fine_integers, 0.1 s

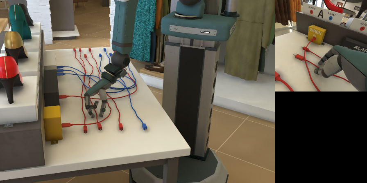R 573 -200 15, 34 25 -91, 59 -81 0, 7, tips 16 31 125, 15 62 125, 6 43 74. Base. Camera 1583 372 628, -85 -34 -41, -38 93 2
57335,-20025,1498,-27989,-9107,-6204,692,1577,3101,12460,1528,6236,12522,635,4349,7421,0,0,0

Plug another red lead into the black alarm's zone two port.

57378,-20015,1305,-27968,-9120,-6205,521,1492,3408,12458,1516,6053,12522,626,4359,7438,1,0,4
